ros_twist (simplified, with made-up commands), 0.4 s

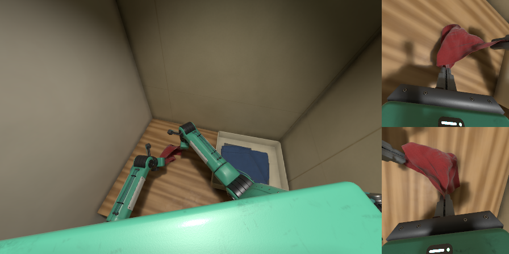R 598 -31 105, 11 14 -98, 98 -17 9, 2. L 527 103 73, 36 -32 -87, -19 -94 27, 2. Base. Head -9 52. Camera 129 -11 905, 61 -9 -79, -15 -99 0

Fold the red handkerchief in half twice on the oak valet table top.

right_twist: {linear: {x: -0.030, y: -0.033, z: 0.054}, angular: {x: -0.02, y: -0.12, z: 0.07}}
right_gripper: {position: 0.005}
left_twist: {linear: {x: -0.010, y: -0.018, z: 0.069}, angular: {x: 0.51, y: -0.30, z: -0.35}}
left_gripper: {position: 0.000}
cmd_vel: {linear: {x: 0.000, y: 0.000}, angular: {z: 0.000}}
head: {pan: 0.00, tilt: 0.00}
